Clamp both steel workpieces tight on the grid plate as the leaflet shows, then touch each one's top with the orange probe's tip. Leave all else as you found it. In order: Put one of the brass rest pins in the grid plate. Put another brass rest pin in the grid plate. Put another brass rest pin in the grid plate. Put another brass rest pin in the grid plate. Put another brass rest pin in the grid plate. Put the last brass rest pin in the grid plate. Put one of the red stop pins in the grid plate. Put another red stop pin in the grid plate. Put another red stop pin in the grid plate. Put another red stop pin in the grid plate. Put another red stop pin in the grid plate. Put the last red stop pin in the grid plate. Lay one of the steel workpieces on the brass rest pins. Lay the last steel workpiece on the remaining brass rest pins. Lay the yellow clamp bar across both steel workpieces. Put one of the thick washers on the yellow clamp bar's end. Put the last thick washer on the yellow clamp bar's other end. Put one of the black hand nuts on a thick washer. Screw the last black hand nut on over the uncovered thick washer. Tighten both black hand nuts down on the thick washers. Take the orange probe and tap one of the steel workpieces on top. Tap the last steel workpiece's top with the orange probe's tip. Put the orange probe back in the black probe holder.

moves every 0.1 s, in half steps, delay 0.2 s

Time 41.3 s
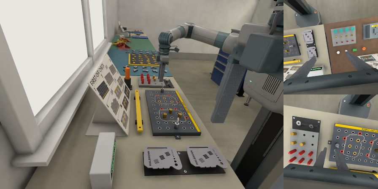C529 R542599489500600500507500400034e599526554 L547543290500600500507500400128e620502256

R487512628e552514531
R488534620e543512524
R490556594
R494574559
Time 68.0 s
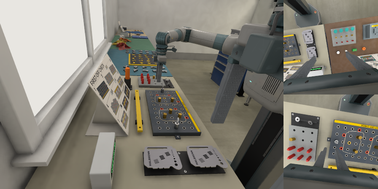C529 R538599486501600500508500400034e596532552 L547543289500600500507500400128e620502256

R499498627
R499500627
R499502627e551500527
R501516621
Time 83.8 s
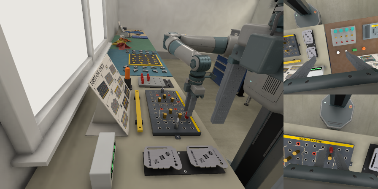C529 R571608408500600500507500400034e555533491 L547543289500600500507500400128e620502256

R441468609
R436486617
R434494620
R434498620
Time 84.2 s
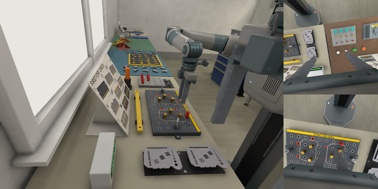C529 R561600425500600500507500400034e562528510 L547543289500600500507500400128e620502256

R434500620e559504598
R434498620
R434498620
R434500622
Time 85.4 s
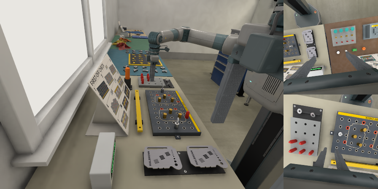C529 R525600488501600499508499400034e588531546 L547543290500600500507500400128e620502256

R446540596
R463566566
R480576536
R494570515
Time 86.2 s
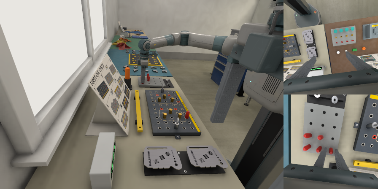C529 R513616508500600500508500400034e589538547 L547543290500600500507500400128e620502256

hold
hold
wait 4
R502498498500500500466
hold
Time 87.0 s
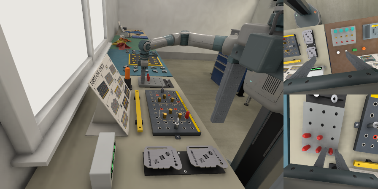C529 R513616508500600500508500400034e589538547 L547543290500600500507500400128e620502256

hold
hold
R502488500
R502468500
R504442498
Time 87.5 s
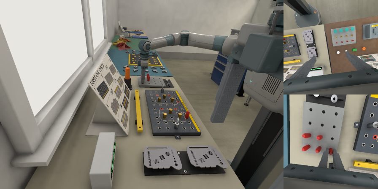C529 R513616507500600500508500400017e589538546 L547543290500600500507500400128e620502256

R505418491
R511408471
R522414439
R533436408e475468476
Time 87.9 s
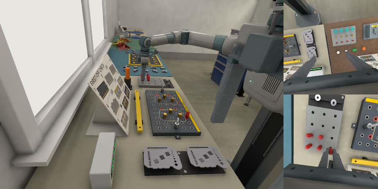C529 R513606506500600500508500400017e589533547 L547543290500600500507500400128e621502256

R538462385
R541484375
R543496371
R545498371
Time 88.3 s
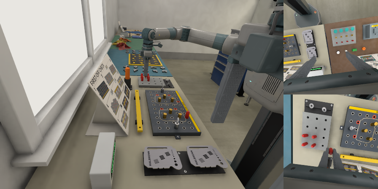C529 R519596490500600500508500400017e585529543 L547543290500600500507500400128e620502256

R545498371
R545498371e447496439
R545498371e447490433
R545498371
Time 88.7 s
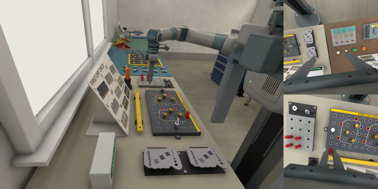C529 R526595467500600500507500400017e576528534 L547543290500600500507500400128e620502256

R543498373
R543504373
R543514375
R537536392
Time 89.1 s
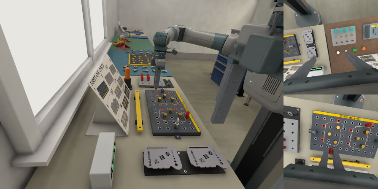C529 R534595444500600500507500400017e567527520 L547543289500600500507500400128e620502256

R528560419
R519572452e480540460
R510564481e490536479
R504542496e495524492
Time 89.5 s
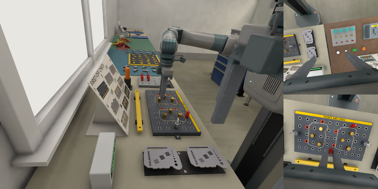C529 R540603426500600501508501400017e560532507 L547543289500600500507500400128e620502256

R502520502e500510498
Re498506498
hold
hold
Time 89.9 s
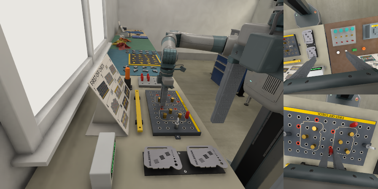C529 R540611424500600500508500400017e560535507 L547543289500600500507500400128e621502256

hold
hold
hold
R502498504
hold
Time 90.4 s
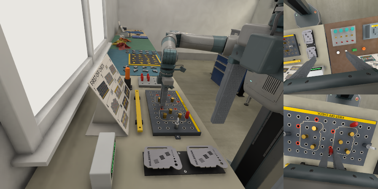C529 R540610424500600500508500400017e560535507 L547543289500600500507500400128e621502256

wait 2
R502502504
R503506506
R503508506
R502510504
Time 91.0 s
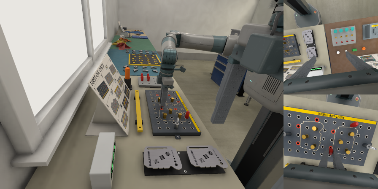C529 R540611424500600500508500400017e560535507 L547543289500600500507500400128e621502256

R502514502
R502516502
R502518502
R502518502
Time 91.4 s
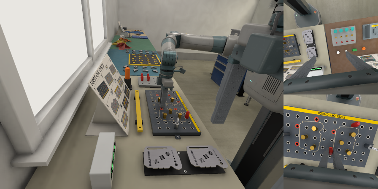C529 R540613425500600500508500400017e560537507 L547543289500600500507500400128e621502256

hold
hold
hold
hold
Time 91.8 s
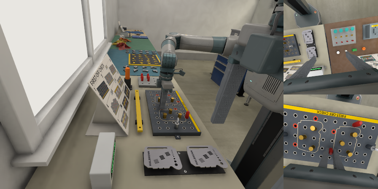C529 R540616425500600500508500400017e560538507 L547543289500600500507500400128e621502256

R502502504500500500517
hold
hold
hold
R502488500
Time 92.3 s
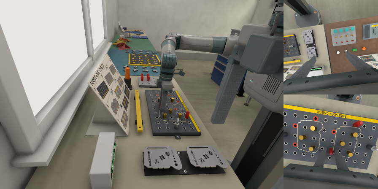C529 R540616425500600500508500400034e560538507 L547543289500600500507500400128e621502256

R502470500
R499444508
R497420524
R494418553
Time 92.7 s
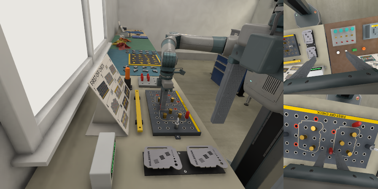C529 R540612425500600500508500400034e560536507 L547543289500600500507500400128e621502256

R489436586
R486464614e547480584
R483484628e556488591
R482494631
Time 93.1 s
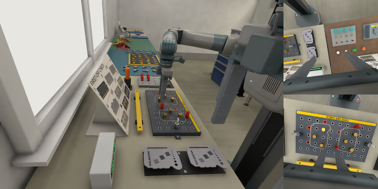C529 R538600438500600500508500400034e566530519 L547543289500600500507500400128e621502256

R482498631
R482498631
R484498630
R482498631
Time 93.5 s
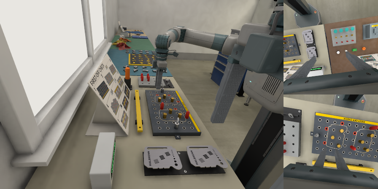C529 R534600461500600499508499400034e577530535 L547543289500600500507500400128e620502256

R481498629
R481500629e558500552
R483500628
R481498629
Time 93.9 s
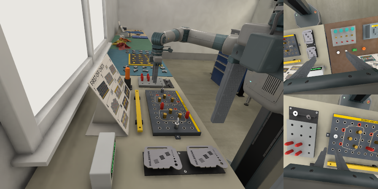C529 R531600484500600499508499400034e589531547 L547543290500600500507500400128e620502256

R481498629
R481506627
R483522624
R487544602
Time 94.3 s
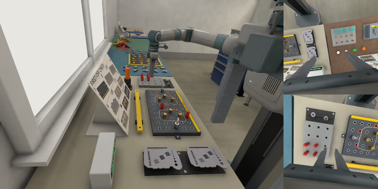C529 R527600507500600499508499400034e598532554 L547543290500600500507500400128e620502256

R493568567
R498574534e504520504
R501566512
R500542502
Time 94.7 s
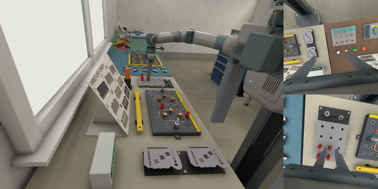C529 R525610521501600499508499400034e602536556 L547543290500600500507500400128e620502256

hold
hold
R502498500
hold
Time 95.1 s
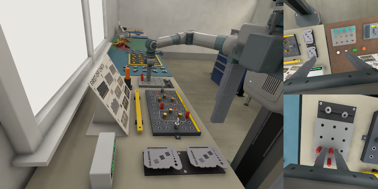C529 R525616521500600500508500400034e602537556 L547543290500600500507500400128e620502256

hold
hold
hold
R502498498
R502498496
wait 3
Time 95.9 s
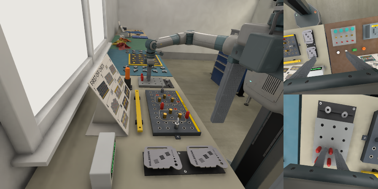C529 R525616521500600500508500400034e602537556 L547543290500600500507500400128e620502256

R504496502
R506496501500500500466
hold
hold
hold
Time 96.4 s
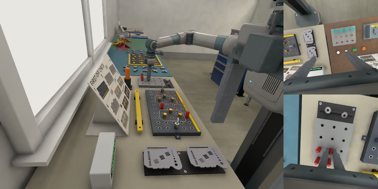C529 R525616521500600500508500400017e602537556 L547543290500600500507500400128e620502256

R502496500
R502480500
R502460500
R502432498
R505414491
R513404470
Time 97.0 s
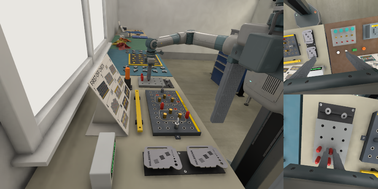C529 R525612521500600500508500400017e603536557 L547543290500600500507500400128e620502256

R522406443
R533430414e483472488
R541458393e472480481
R546484381e467484477
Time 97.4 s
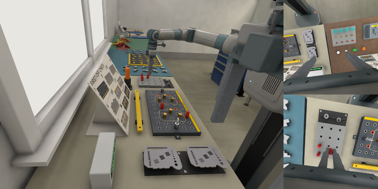C529 R527596515499600500508500400017e602531556 L547543290500600500507500400128e620502256

R547494376
R547498376
R547498376
R547500376
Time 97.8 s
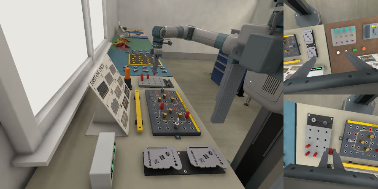C529 R535593494500600501508501400017e596528552 L547543290500600500507500400128e620503256

R547500376
R547498376e435488440
R547498376
R548498378
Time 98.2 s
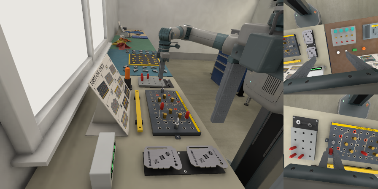C529 R543593472500600501508501400017e586527543 L547543290500600500507500400128e620502256

R550498378
R548498378
R548502378e432490405
R546520385e435502400
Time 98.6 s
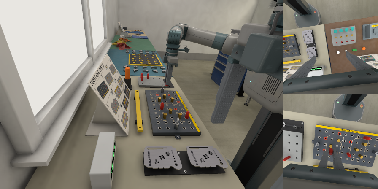C529 R551593450500600500508501400017e573525529 L547543289500600500507500400128e620502256

R541542395e444514409
R532568424
R519580454
R510572481
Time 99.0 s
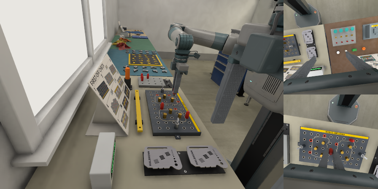C529 R559598430500600501508501400017e563527513 L547544289500600500507500400128e620503256

R506554495
R502530502
hold
hold
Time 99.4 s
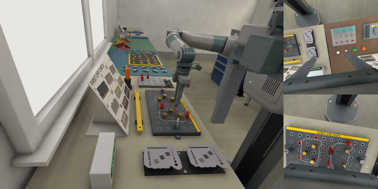C529 R561610426501600500508500400017e561534510 L547543289500600500507500400128e620503256

hold
hold
hold
hold
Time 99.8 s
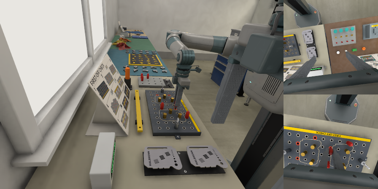C529 R561610426500600500508500400017e561534510 L547543289500600500507500400128e620503256

R502498504
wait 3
R502502504
R502506504
R502510504
R502510504
R502514502
